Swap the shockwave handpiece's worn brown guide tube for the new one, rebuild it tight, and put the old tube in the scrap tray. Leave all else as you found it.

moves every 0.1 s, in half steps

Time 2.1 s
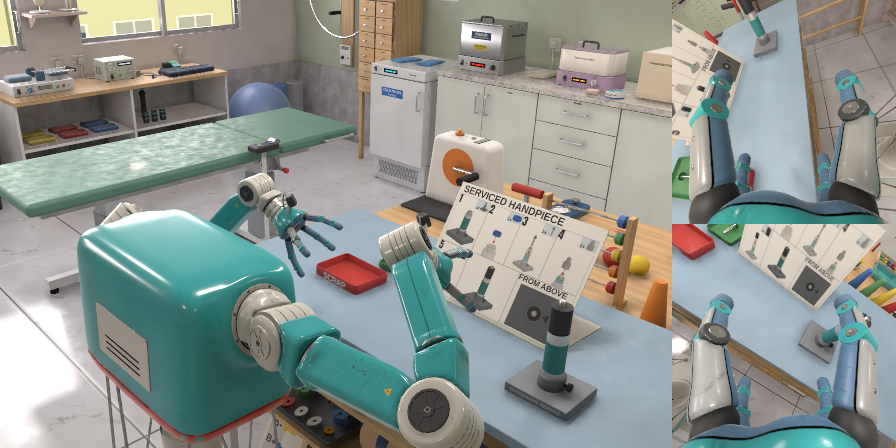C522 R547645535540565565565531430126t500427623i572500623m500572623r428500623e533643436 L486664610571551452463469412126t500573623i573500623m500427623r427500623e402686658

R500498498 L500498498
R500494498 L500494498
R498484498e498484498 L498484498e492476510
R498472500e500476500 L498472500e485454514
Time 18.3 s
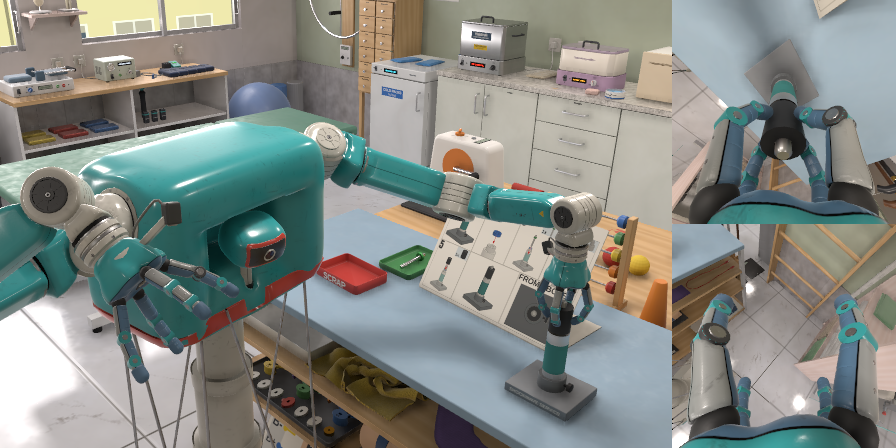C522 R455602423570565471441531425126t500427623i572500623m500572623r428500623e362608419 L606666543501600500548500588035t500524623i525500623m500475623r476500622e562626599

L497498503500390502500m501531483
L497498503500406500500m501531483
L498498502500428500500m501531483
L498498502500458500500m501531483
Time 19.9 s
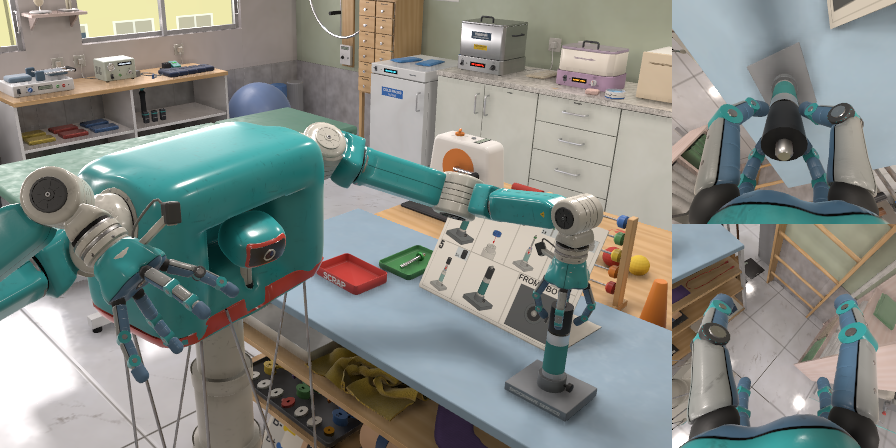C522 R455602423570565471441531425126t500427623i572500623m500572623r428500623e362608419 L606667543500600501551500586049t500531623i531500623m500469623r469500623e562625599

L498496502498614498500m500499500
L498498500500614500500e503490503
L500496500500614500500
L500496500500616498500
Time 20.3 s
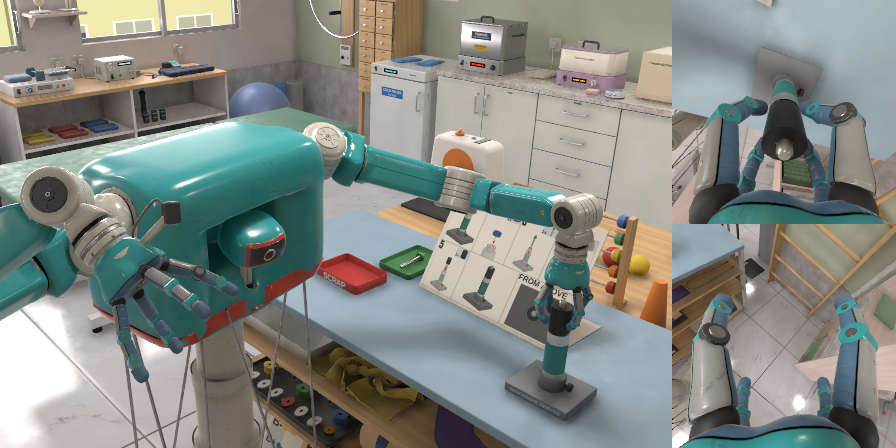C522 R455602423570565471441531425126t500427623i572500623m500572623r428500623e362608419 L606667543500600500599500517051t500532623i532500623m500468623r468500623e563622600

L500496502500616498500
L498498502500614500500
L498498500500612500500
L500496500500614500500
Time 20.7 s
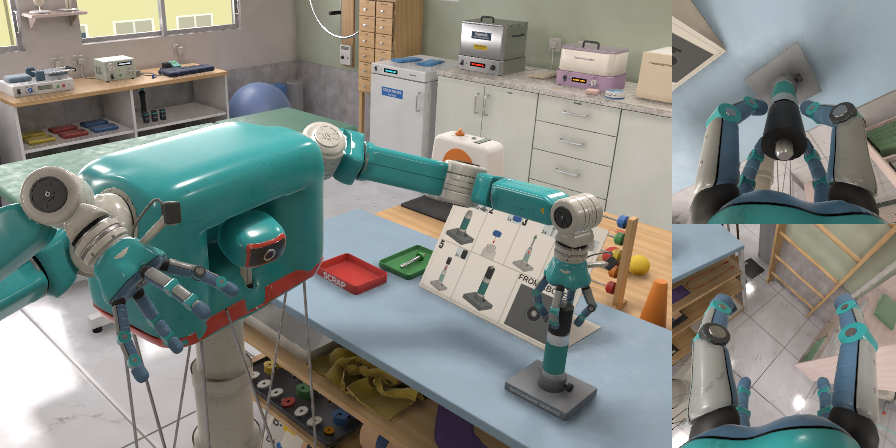C522 R455602423570565471441531425126t500427623i572500623m500572623r428500623e362608419 L606667543500600500576500435051t500532623i532500623m500468623r468500623e564618602

L500496500500614500500e498498502
L498498502498616500500
L498498500500614500500
L500496500500614498500
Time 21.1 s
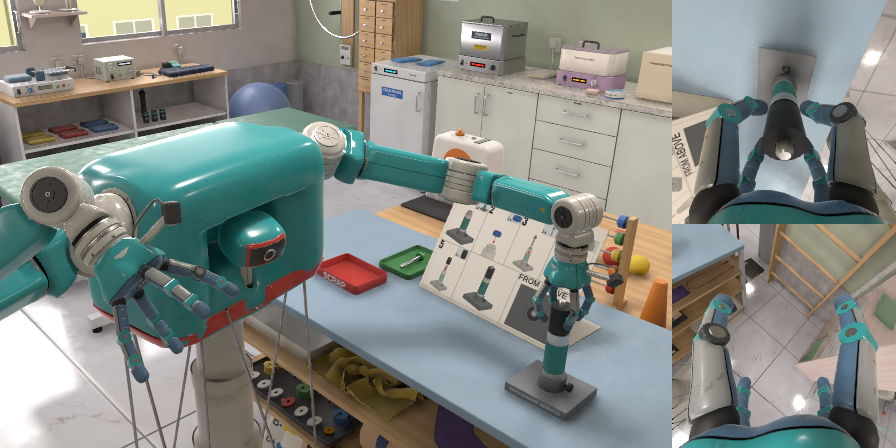C522 R455602423570565471441531425126t500427623i572500623m500572623r428500623e362608419 L606667543500600500500500400051t500532623i532500623m500468623r468500623e564617602

L500498500500616498500
L498498500500614500500
L498498502500614500500
L500496502500614500500
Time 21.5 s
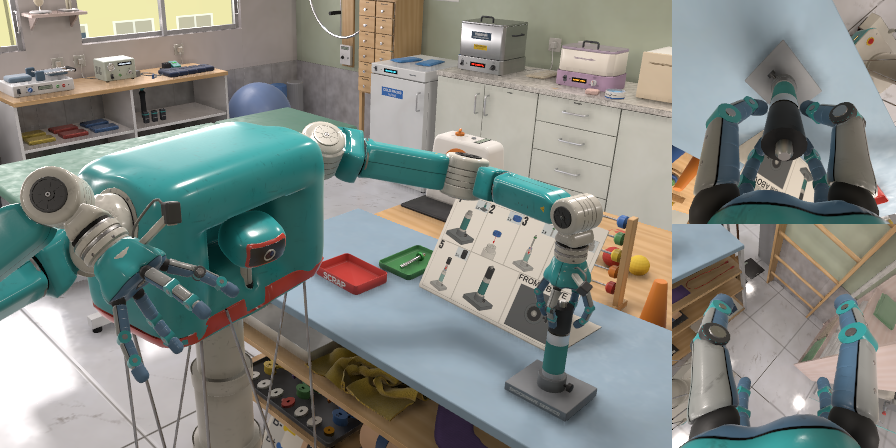C522 R455602423570565471441531425126t500427623i572500623m500572623r428500623e362608419 L606667543500600500424500436051t500532623i532500623m500468623r468500623e565615603

L500496500500616500500
L498496500500616500500
L498498500500614500500
L500498500500612500500
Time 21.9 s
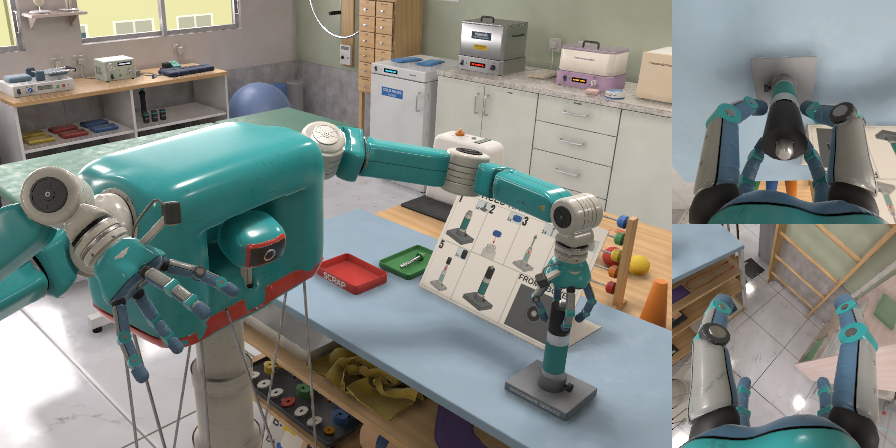C522 R455602423570565471441531425126t500427623i572500623m500572623r428500623e362608419 L606667543500600500402500518051t500532623i532500623m500468623r468500623e565612603

L500498502500592500500
L498496502500570500500
L498498500500540500500
hold
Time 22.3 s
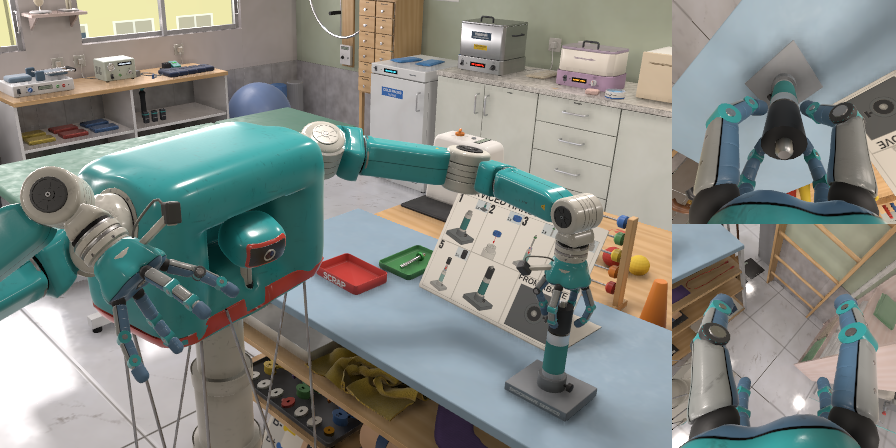C522 R455602423570565471441531425126t500427623i572500623m500572623r428500623e362608419 L606667543500600500423500564051t500532623i532500623m500468623r468500623e565611603

hold
hold
L498496502500498500500t500495500i495500500m500505500r505500500
L498496502500494500500
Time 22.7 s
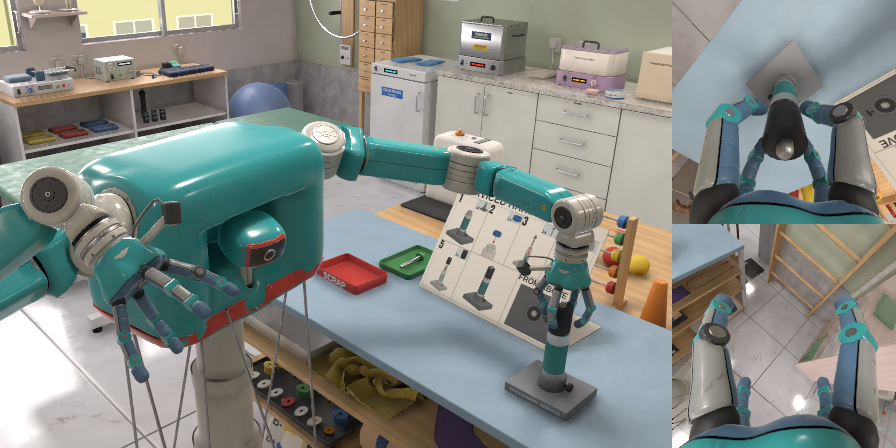C522 R455602423570565471441531425126t500427623i572500623m500572623r428500623e362608419 L606667543500600500425500566050t500531623i532500623m500468623r468500623e565611603

L498498502500480500500i495500500e498510500
L498498500500462500500t500495500i495500500m500505500r505500500
L500498500500430500500t500495500i495500500m500505500r504500500
L500496500500400500500i495500500m500505500r504500500
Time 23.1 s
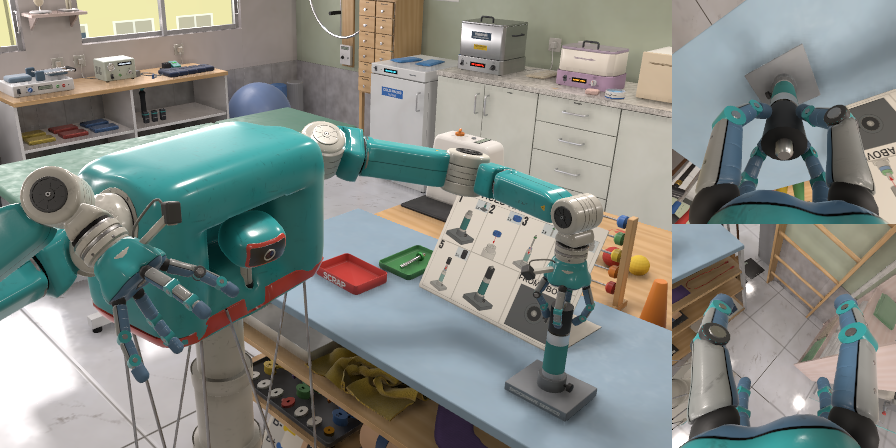C522 R455602423570565471441531425126t500427623i572500623m500572623r428500623e362608419 L606667543500600500408499539039t500526623i527500624m500474623r474500623e565613603

L498498500500386500500t500499500i498500500m500501500r501500500
L500498500500384500500t500493497i490500496m500508497r508500497
L500498500500386500500t500488495i483500492m500517493r516500493
L498498500500386500500t500484493i477500489m500522490r522500490
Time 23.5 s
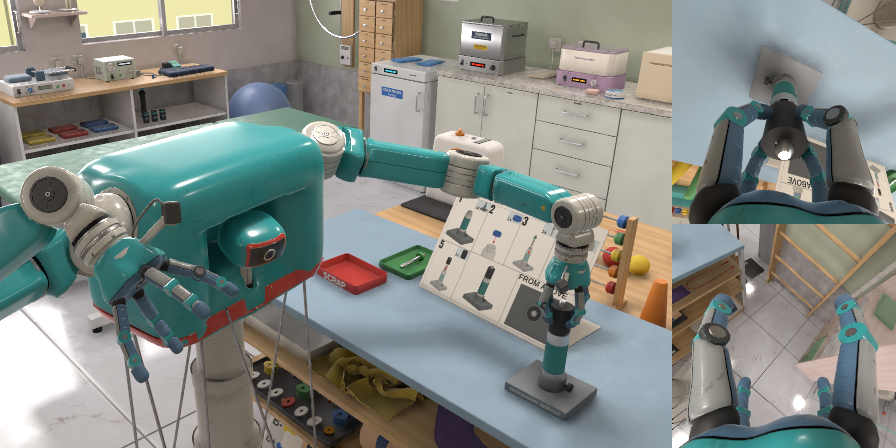C522 R455602423570565471441531425126t500427623i572500623m500572623r428500623e362608419 L606667543500600500411500455037t500525623i525500623m500475623r475500623e565614602

L498498500500384500500i479500490
L500496500500384500500e497514497
L500496500500384500500r520500491
L500496500500382500500
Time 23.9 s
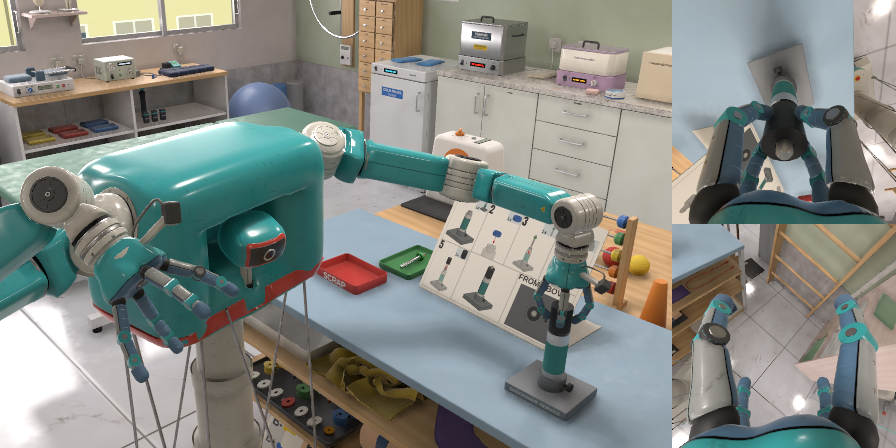C522 R455602423570565471441531425126t500427623i572500623m500572623r428500623e362608419 L606667543500600500477500403036t500525623i524500623m500476623r475500622e564616602

L498496500500382500500
L498496500500384500500
L500496500500384500500
L500496500500384500500e495516497
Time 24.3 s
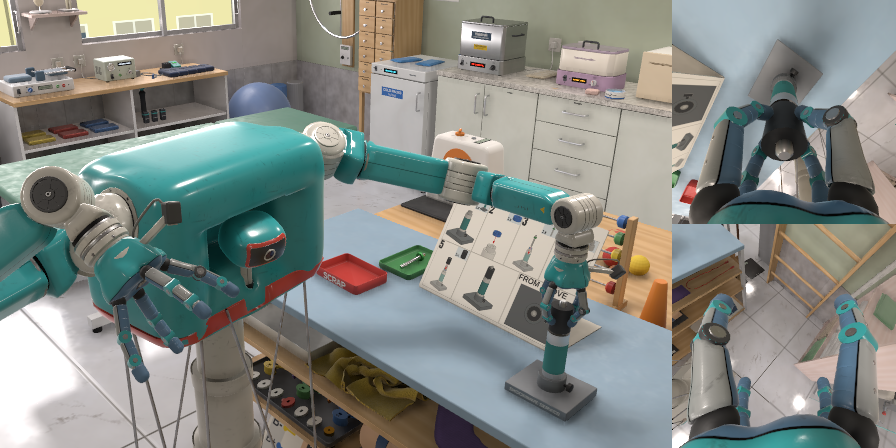C522 R455602423570565471441531425126t500427623i572500623m500572623r428500623e362608419 L606667543500600500561500421036t500525623i524500623m500476623r475500622e564618602

L498498500500384500500
L500498500500386500500
L500498500500384500500
L500498500500382500500
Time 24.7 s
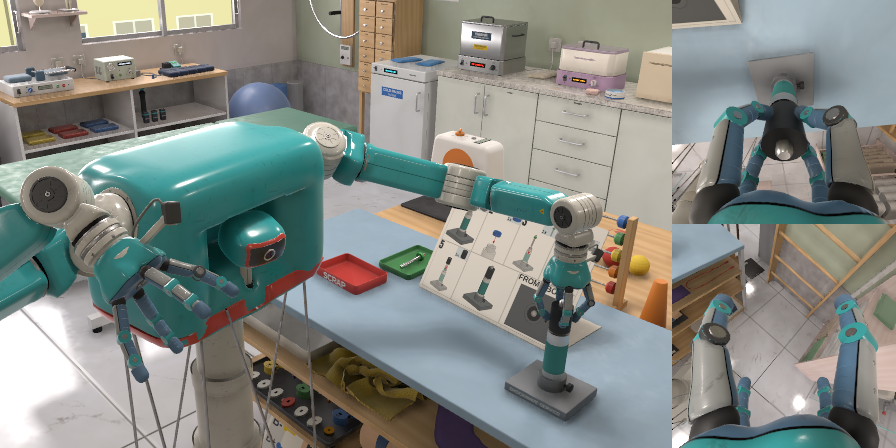C522 R455602423570565471441531425126t500427623i572500623m500572623r428500623e362608419 L606667543500600500599500485035t500525623i524500623m500476623r475500622e563621601

L500498500500384502500
L500498500500384502500e494518491
L498498500500384500500
L498498500500384500500
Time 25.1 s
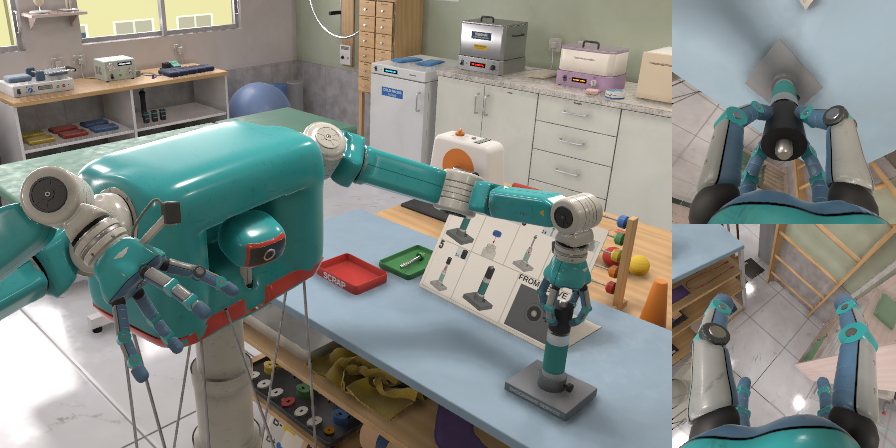C522 R455602423570565471441531425126t500427623i572500623m500572623r428500623e362608419 L606666543500600500567500575035t500525623i524500623m500476623r475500622e562624600

L498498500500384502500
L498498500500388502500
L498498500500404500500
L498498500500428500500e494516491
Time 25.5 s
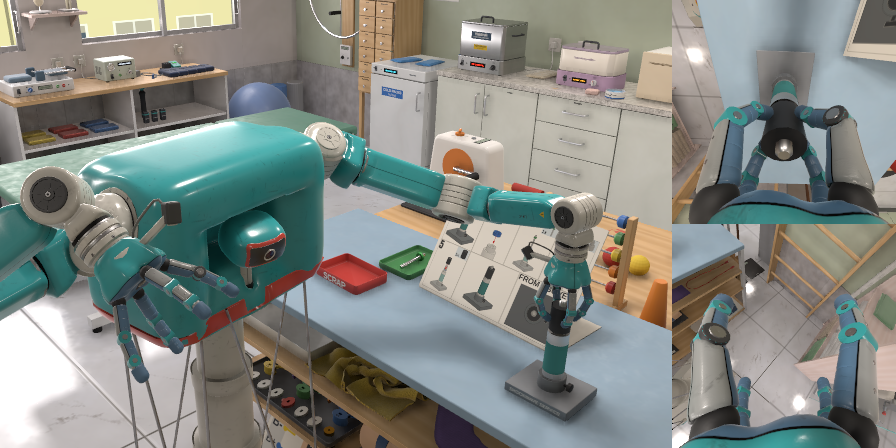C522 R455602423570565471441531425126t500427623i572500623m500572623r428500623e362608419 L606666543500600500492500600035t500525623i524500623m500476623r475500622e561627598

L498498500500460500500
hold
L498498500500498500500
hold
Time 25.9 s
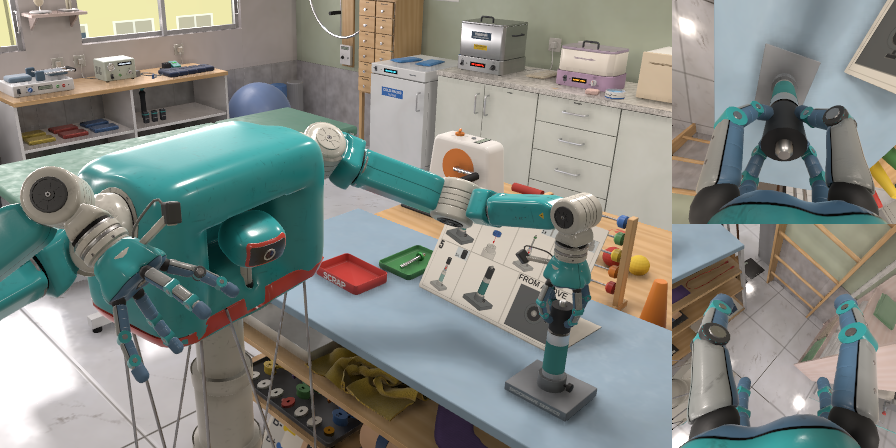C522 R455602423570565471441531425126t500427623i572500623m500572623r428500623e362608419 L606666543500600500474500597035t500525623i524500623m500476623r475500622e561628597

Lt500489495i484500494m500516493r515500494
L498498502500502500500t500496498i494500498m500506498r505500498
L498498502500508500500t500501500i501500500m500499500r499500500
L498498502500526500500t500502500i502500500m500498500r498500500
L500498502500548500500t500503500i503500500m500497500r497500500
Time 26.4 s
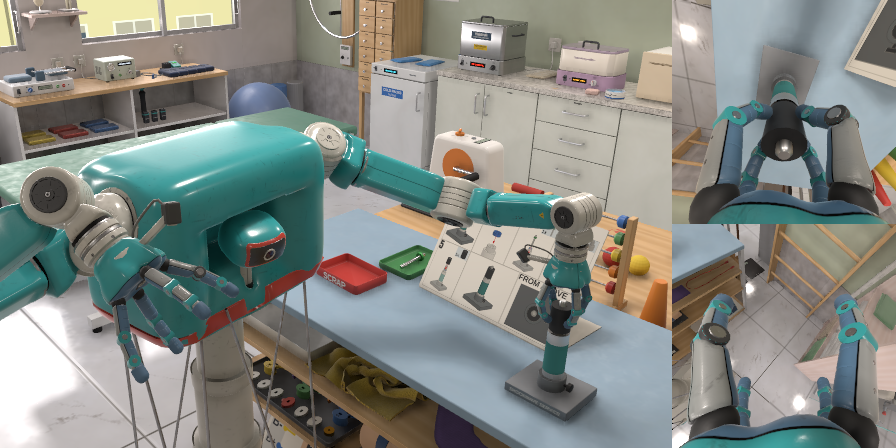C522 R455602423570565471441531425126t500427623i572500623m500572623r428500623e362608419 L606666543500600500483500599039t500526623i526500623m500474623r473500623e561628598

L500498502500578500500t500504500i504500500m500496500r496500500
L500496502500602500500t500505500i505500500m500495500r495500500
L500496502500612500500i504500500
L500496500498614498500i503500500
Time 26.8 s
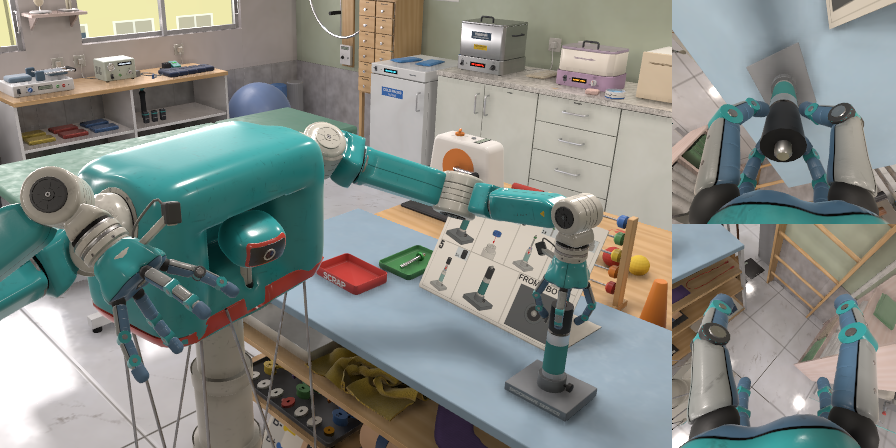C522 R455602423570565471441531425126t500427623i572500623m500572623r428500623e362608419 L606667543500600501551500586048t500531623i530500623m500469623r469500623e562624599

L498496500498614498500t500501500
L498496500500614500500m500499500
L500496502500614500500e502492502
L500498500500614500500
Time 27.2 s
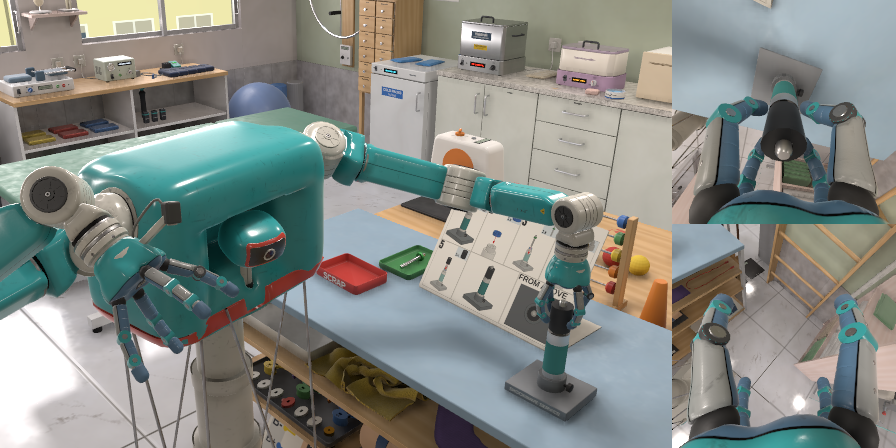C522 R455602423570565471441531425126t500427623i572500623m500572623r428500623e362608419 L606666543500600500599500517051t500532623i532500623m500468623r468500623e563621601

L498498500500616498500
L498496502500616498500
L498496502500614500500
L500496500500614500500
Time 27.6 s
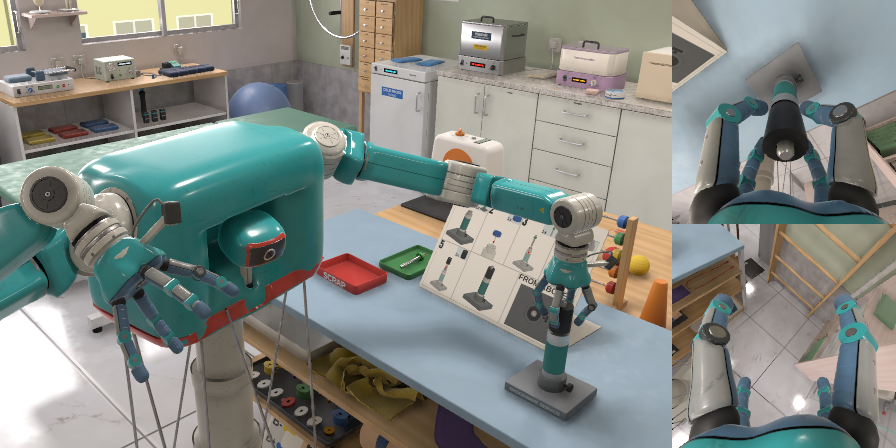C522 R455602423570565471441531425126t500427623i572500623m500572623r428500623e362608419 L606666543500600500576500435051t500532623i532500623m500468623r468500623e564618602

L500498500500614500500
L498498500500614500500
L498496500498614498500
L498496500498614500500e499500504
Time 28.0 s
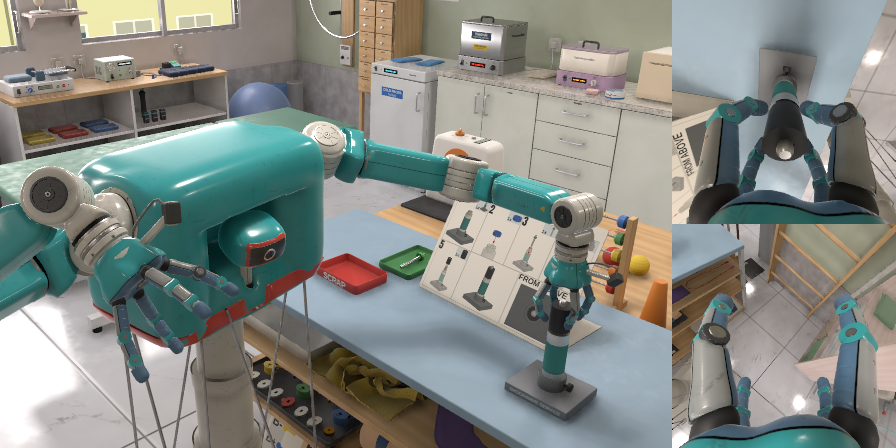C522 R455602423570565471441531425126t500427623i572500623m500572623r428500623e362608419 L606666543500600500499500400051t500532623i532500623m500468623r468500623e564616602

L500498502500614500500
R498496500 L500498502500616498500
L500496500500614498500
L498498500500614500500
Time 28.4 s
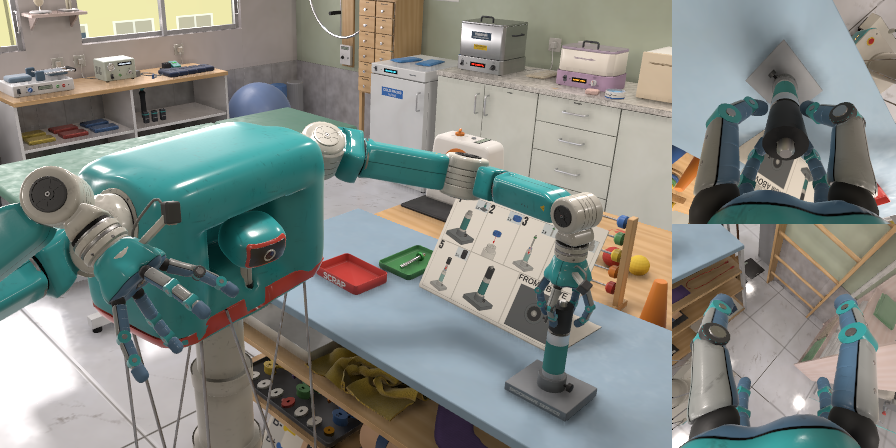C522 R455601423570565471441531425126t500427623i572500623m500572623r428500623e362608419 L606666543500600500423500436051t500532623i532500623m500468623r468500623e565615603

L498498500500614500500
L500496500500614500500
L500496502500616500500
L498496502500612498500
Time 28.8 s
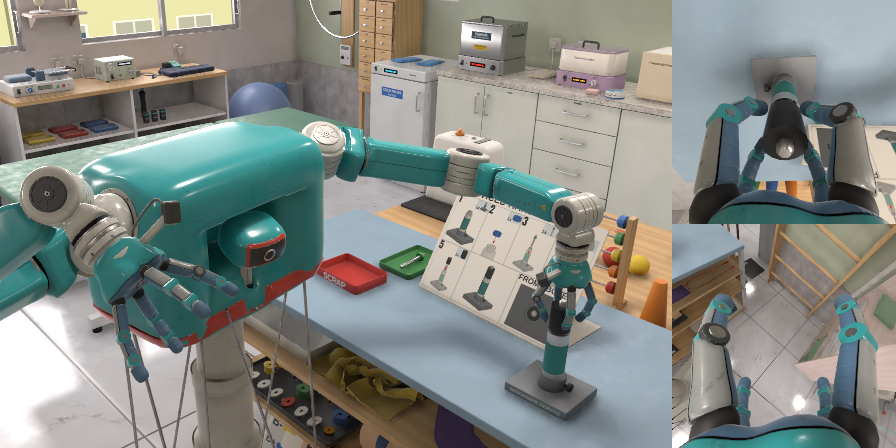C522 R455601423570565471441531425126t500427623i572500623m500572623r428500623e362608419 L606666543500600500402500518051t500532623i532500623m500468623r468500623e565612603

L498498500500594498500
L500498500500570500500
L500496500500538500500
L498498500500514500500
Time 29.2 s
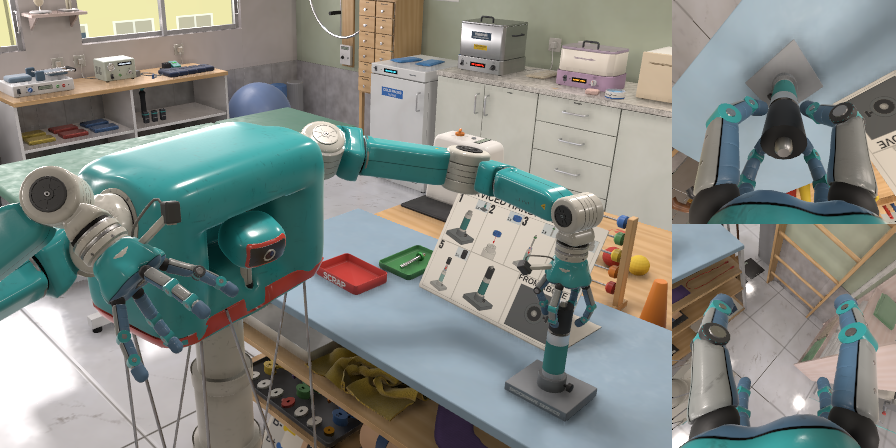C522 R455601423570565471441531425126t500427623i572500623m500572623r428500623e362608419 L606666543500600500424500565051t500532623i532500623m500468623r468500623e565611603

L498498502
hold
Lt500496500i496500500m500504500r503500500
L498498500500496500500i495500500m500505500r504500500
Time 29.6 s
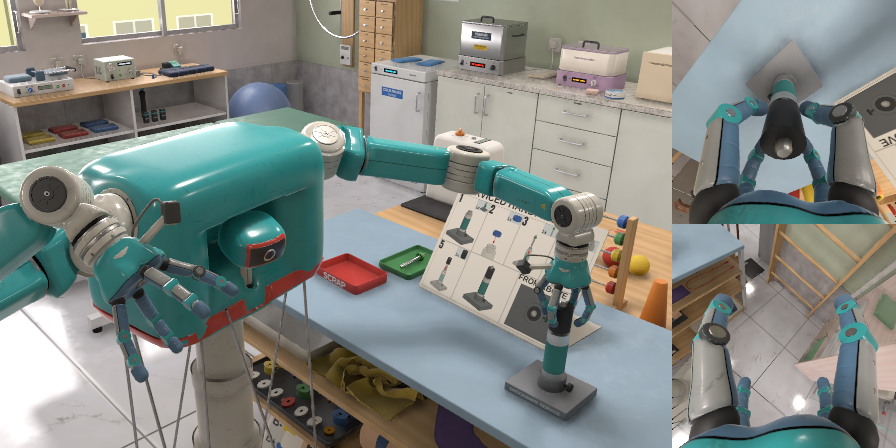C522 R455601423570565471441531425126t500427623i572500623m500572623r428500623e362608419 L606666543500600500425500566048t500530623i531500623m500469623r469500623e565611603

L498498500500492500500t500496500i495500500m500505500
L498496500500480500500t500496500i495500500m500505500r504500500
L500496500500462500500t500496500i495500500m500505500r504500500
L500498502500430500500t500496500i495500500m500505500r504500500
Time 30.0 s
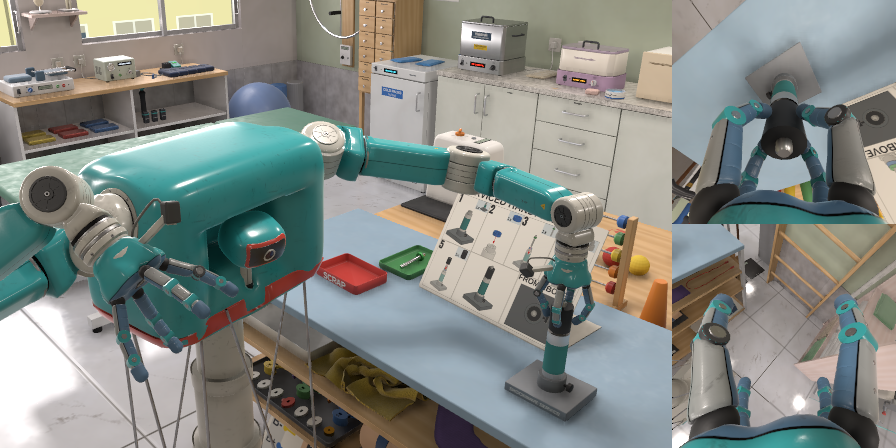C522 R455601423570565471441531425126t500427623i572500623m500572623r428500623e362608419 L606666543500600500412500547039t500527623i526500624m500474623r473500623e565612603

L500498502500400500500t500501500i500500499m500505500r504500501e498514498
L500498500500388500500m500501500r504500501
L500498500500384500500t500498499i496500499m500503499r501500500
L498498500500382500500t500490497i488500496m500509496r508500496
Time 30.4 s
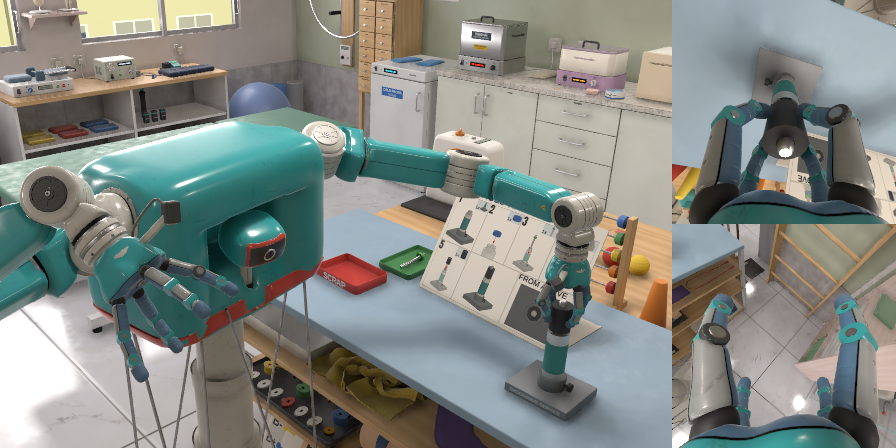C522 R455601423570565471441531425126t500427623i572500623m500572623r428500623e362608419 L606666543500600500403500476039t500528623i527500623m500476624r475500624e565614603

L498498500500384500500t500486495i482500494m500516493r515500493
L498498500498384500500
L498496500498384500500r515500494
L498496500500384500500t500487495r516501493
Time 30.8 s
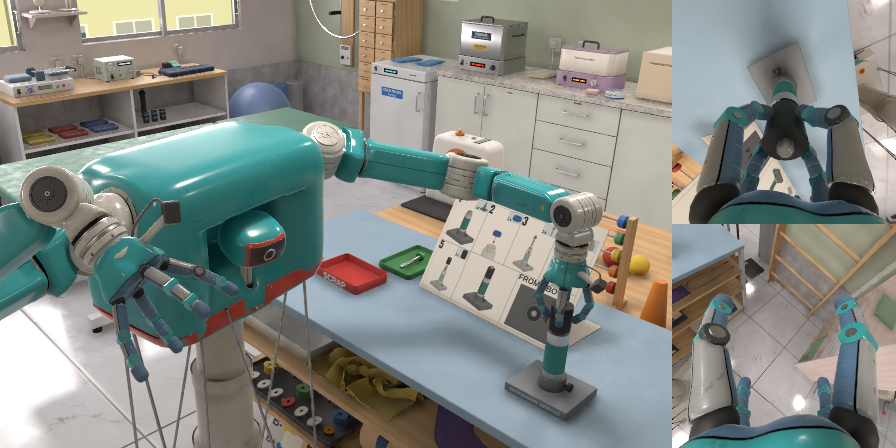C522 R455601423570565471441531425126t500427623i572500623m500572623r428500623e362608419 L606666544500600500467500406036t500526623i525500623m500477623r475500623e565615603

L500496500500384502500m500516493r516501493
L500496500500384500500t500486495i482501493m500517493r518501492e497514497
L500496500500384500500t500485494i480501492m500519491r520501491
L500496500500384500500t500484493i479501491m500521490r521501490
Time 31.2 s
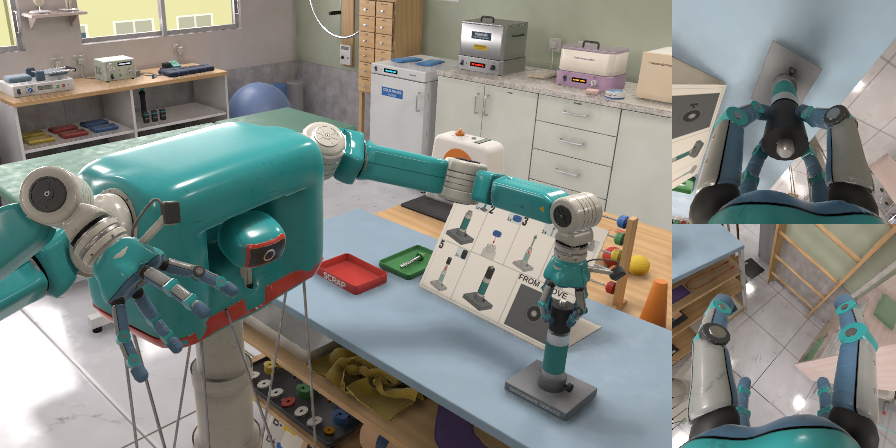C522 R455601423570565471441531425126t500427623i572500623m500572623r428500623e362608419 L606666543500600500551500414035t500526623i524500623m500477623r475500623e564618602

L502498500500384500500i479501491r521501490
L502498500500382500500i479501491r521501490
L502496500500382500500i479501491r521501490
L502498502500384500500e495518495
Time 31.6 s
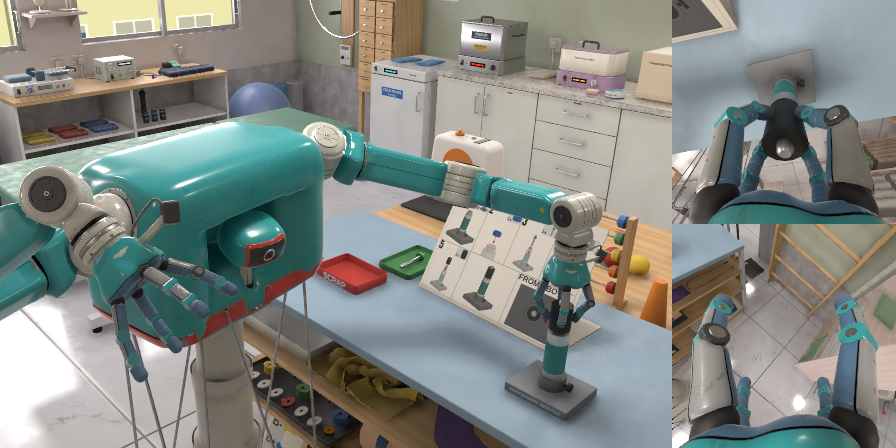C522 R455601423570565471441531425126t500427623i572500623m500572623r428500623e362608419 L606666543500600500599500486035t500525623i524500623m500477623r475500623e564619601

L502498502500384500500
L502498502500384500500
L502498502500384500500
L503498503500384500500
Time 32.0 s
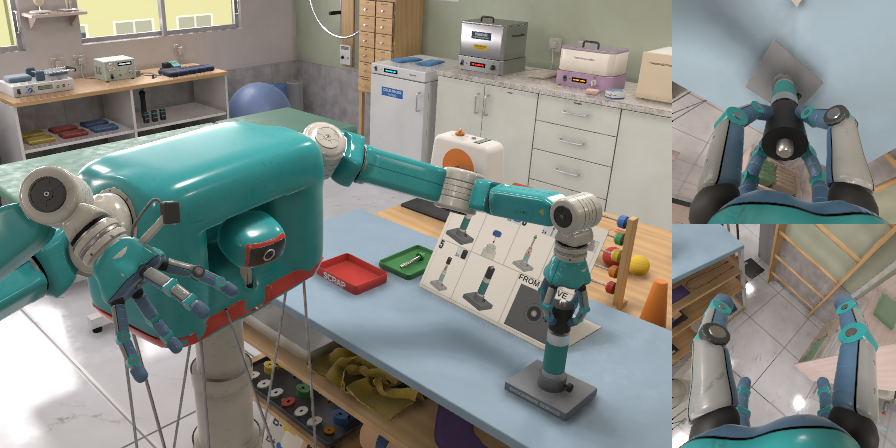C522 R455601423570565471441531425126t500427623i572500623m500572623r428500623e362608419 L606666543500600500575500567035t500525623i524500623m500477623r476500623e563623600

L503498503500382500500
L501498504500384500500i479501491m499521490r521501490e494520491
L501498504500388500500i479501491r521501490
L501498504500404500500i479501491r521501490
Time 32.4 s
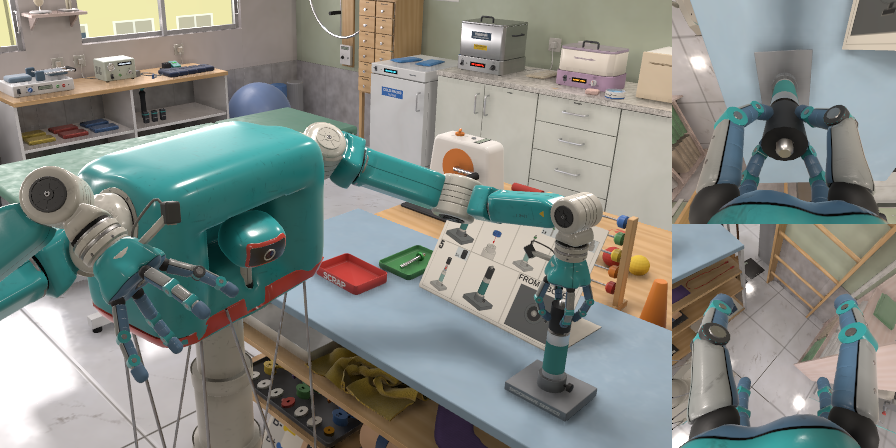C522 R455601423570565471441531425126t500427623i572500623m500572623r428500623e362608419 L606666543500600500508500600035t500525623i524500623m500477623r476500623e562626598

L501498504500428500500i479501491r521501490
L499498504500460500500i479501491r521501490
Li479501491m499521491r521501490
Li479502491m499521491r521501490
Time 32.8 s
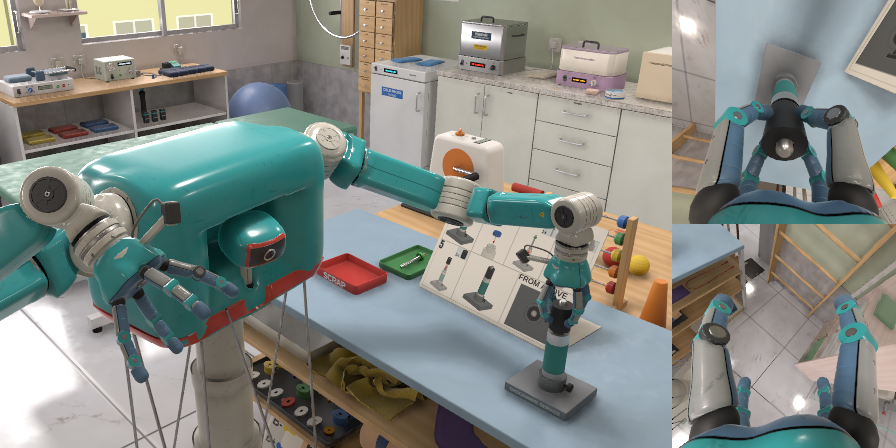C522 R455602423570565471441531425126t500427623i572500623m500572623r428500623e362608419 L606666543500600500474500596035t500525623i524500623m500477623r476500623e561628598

Li479502491m499521491r521502490
Lt500488496i484501494m499516493r516501493
L499498504502502500500t500496499i494500498m500506498r506500498
L499498504502508500500t500501500i501500500m500499500r499500500
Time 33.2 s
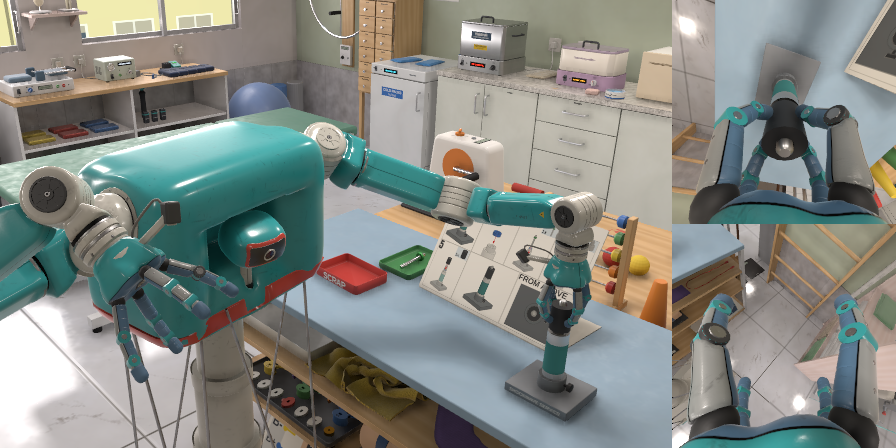C522 R455602423570565471441531425126t500427623i572500623m500572623r428500623e362608419 L606666543500600500475500597036t500526623i525500623m500476623r475500623e561628598

L499498504500526500500t500502500i502500500m500498500r498500500
L499498504500550500500t500503500i503500500m500497500r497500500
L498498502500580500500t500504500i504500500m500497500r496500500
L498498500500602500500t500504500i506500500m500494499r495500500
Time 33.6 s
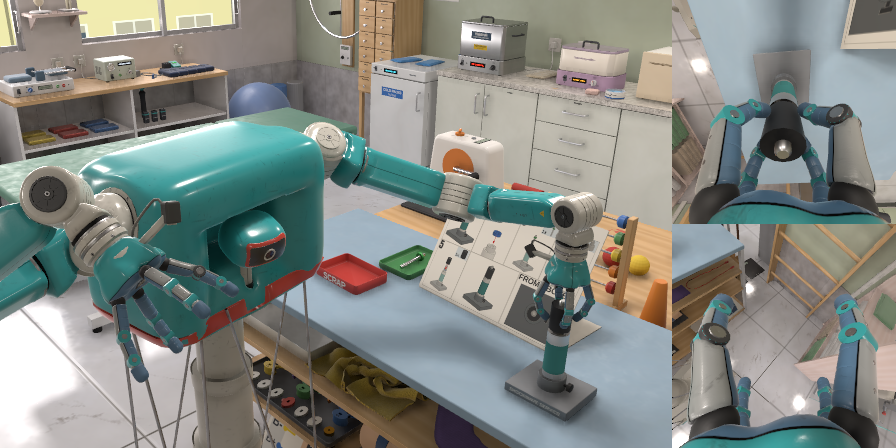C522 R455601423570565471441531425126t500427623i572500623m500572623r428500623e362608419 L606666543500600500521500598044t500530623i529500623m500472624r472500623e562626599

L500498500500612500500t500503500m500493499
L500496500500614498500t500502500i503500500m500496500r497500500
L498496500500616500500e503492503
L498496500500616500500
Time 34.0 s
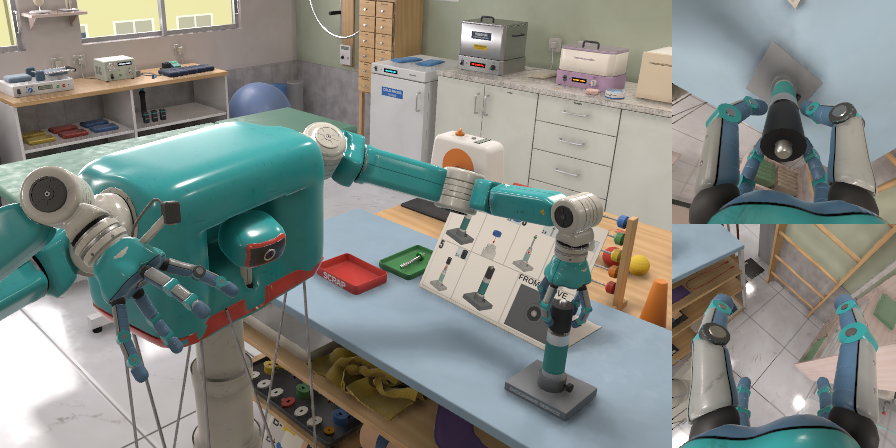C522 R455602423570565471441531425126t500427623i572500623m500572623r428500623e362608419 L606666543500600501588500547051t500532623i532500623m500467623r468500623e563623600

L498498500498616500500
L500496502498614500500
L500498500500614498500
L498498500500614498500
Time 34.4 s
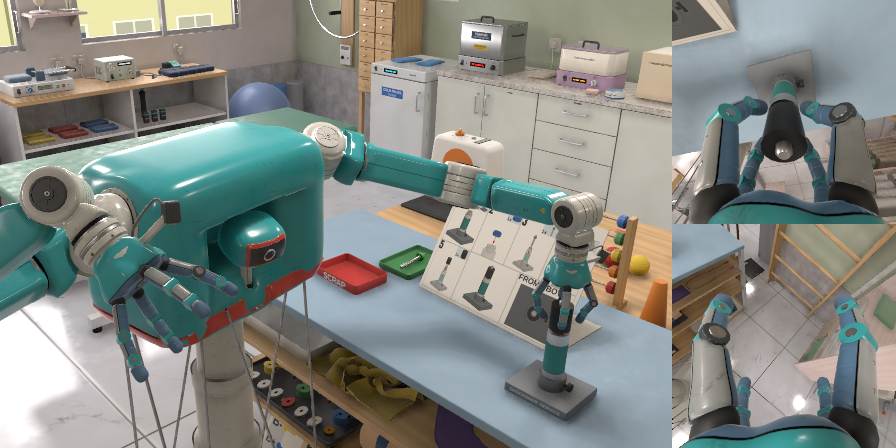C522 R455601423570565471441531425126t500427623i572500623m500572623r428500623e362608419 L606666543500600500593500463051t500532623i532500623m500467623r468500623e564620601

L498496500500614500500
L500496502500614500500
L500498502500614498500
L498498500500616498500
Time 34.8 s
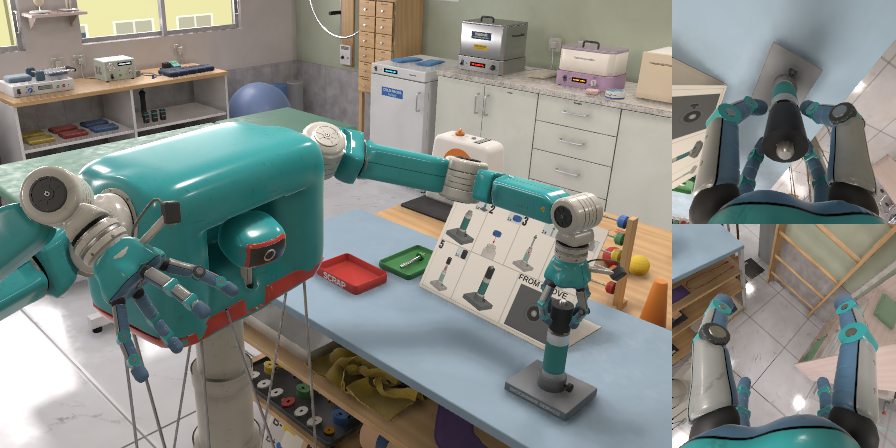C522 R455601423570565471441531425126t500427623i572500623m500572623r428500623e362608419 L606666543500600500531500405051t500532623i532500623m500467623r468500623e564617602

L498496500500616500500e502494500
L500496500500614500500
L500498500500614500500
L498498502500616500500
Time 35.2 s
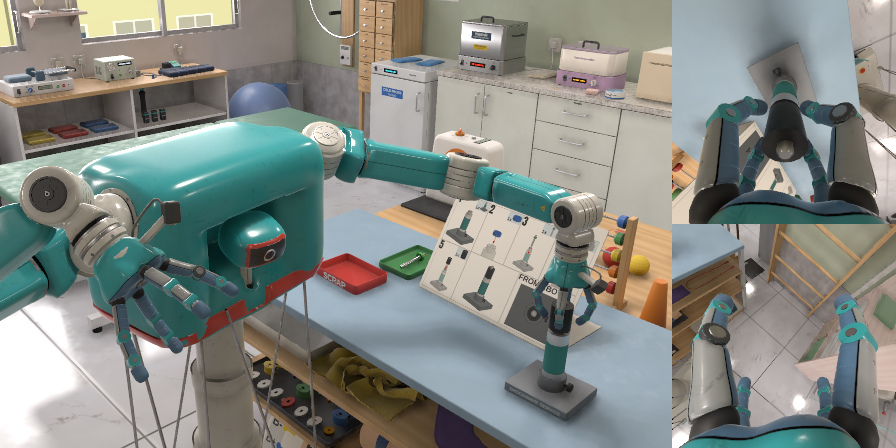C522 R455601423570565471441531425126t500427623i572500623m500572623r428500623e362608419 L606666543500600500447500415051t500532623i532500623m500467623r468500623e565615602

L498496502500614500500
L498496500500614500500
L500498500500616500500
L500498500500614500500
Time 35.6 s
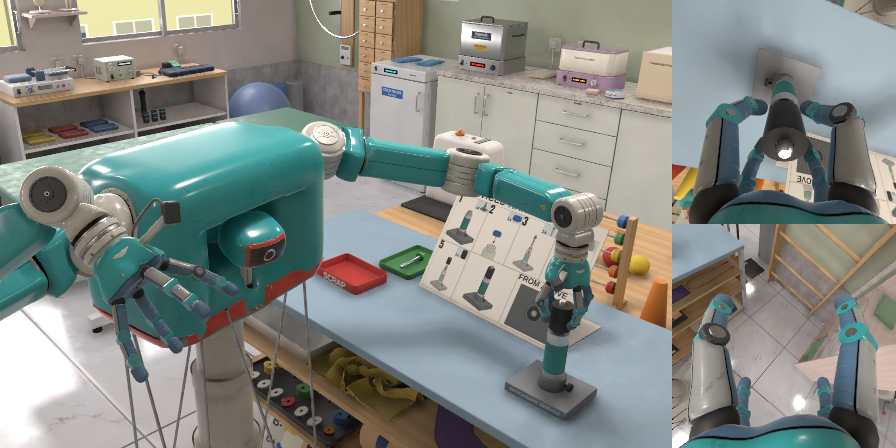C522 R455601423570565471441531425126t500427623i572500623m500572623r428500623e362608419 L606666543500600500401500486051t500532623i532500623m500467623r468500623e565613603

L500498502500614500500
L498498502500610500500e500502500
L498496500500594500500
L498498500500572500500
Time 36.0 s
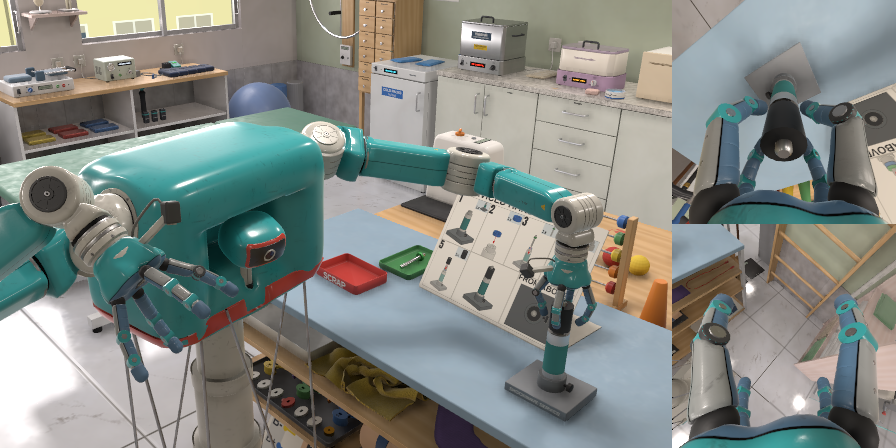C522 R455601423570565471441531425126t500427623i572500623m500572623r428500623e362608419 L606666543500600501415500552051t500532623i532500623m500467623r468500623e565612603

L500496500500540500500
L498496500498512500500
L498498500
L498498502500500500500
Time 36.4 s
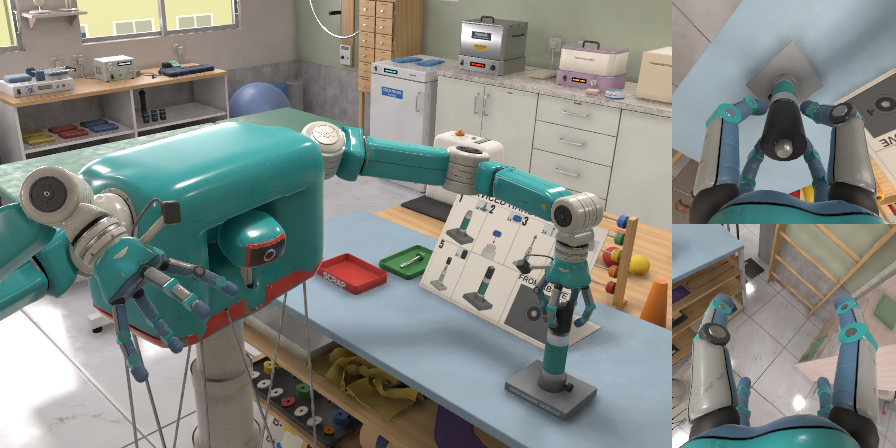C522 R455601423570565471441531425126t500427623i572500623m500572623r428500623e362608419 L606666543500600500425500567051t500532623i532500623m500467623r468500623e565612603

Lt500496500i495500500m500505500r504500500
L500496500500498498500t500495500i494500500
L500498500500494498500t500495500m500505500r504500500
L498498500500480500500t500495500i494500500m500505500r504500500
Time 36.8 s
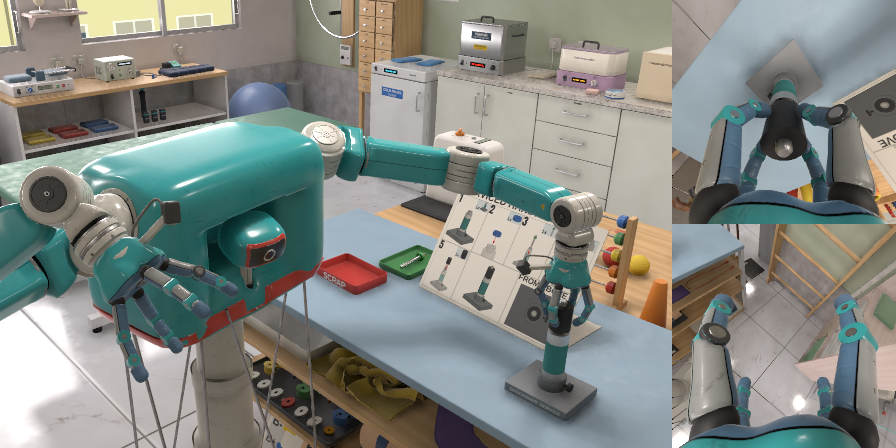C522 R455601423570565471441531425126t500427623i572500623m500572623r428500623e362608419 L606666543500600500423500564042t500528623i528500624m500472623r472500623e565612603

L498498500500462502500t500495500i494500500m500505500r504500500
L500498500500430500500t500500499i499500500m500505500r504500501
L500498500500400500500t500501499m500501499r505500500
L500496502500386500500t500495498i493500497m500505498r504500498
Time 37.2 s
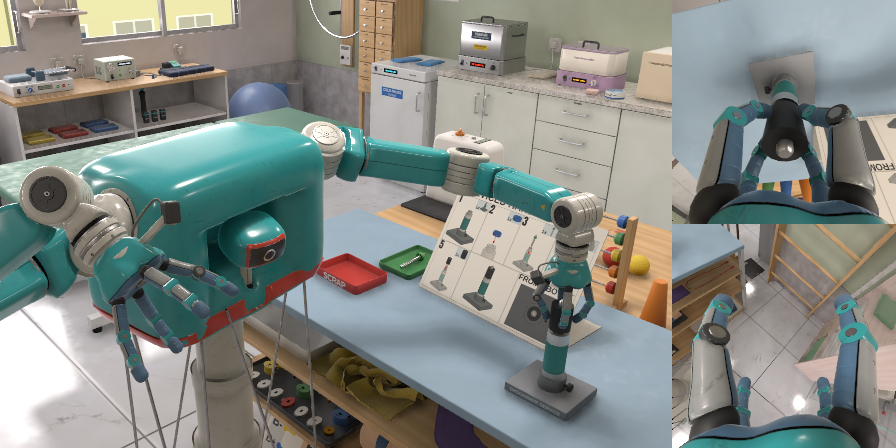C522 R455601423570565471441531425126t500427623i572500623m500572623r428500623e362608419 L606666543500600500400500509039t500528623i527500624m500475623r474500624e565612603

L498496502500384500500t500488497i485500494m500512495r512500495
L498496500500384500500t500486495i481500492m500515494r514500493
L498496500500384500500i483500493
L498496500498384500500t500488495r514500494e498516498
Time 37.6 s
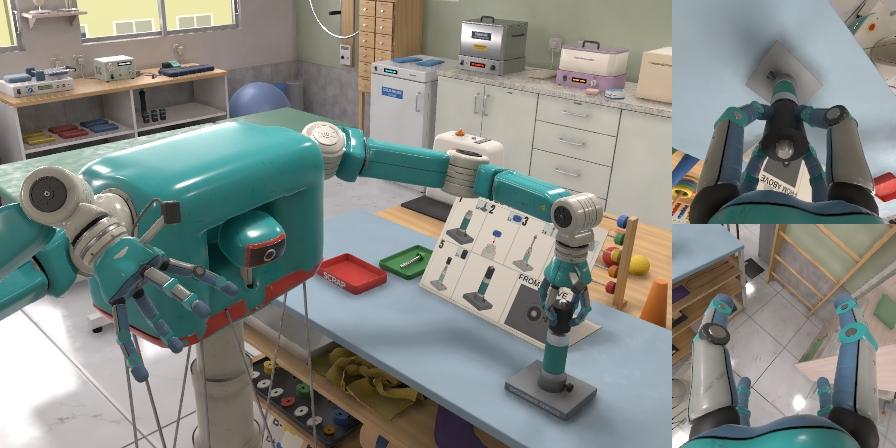C522 R455601423570565471441531425126t500427623i572500623m500572623r428500623e362608419 L606666543500600500430500429036t500525623i525500623m500476623r475500623e565614603

L500496500498384500500t500488496
L500496500500384500500i484501494
L500496500500384500500t500487495i482501492m500516493r516501493
L500496500500384500500t500485494i480501491m500518492r518501492
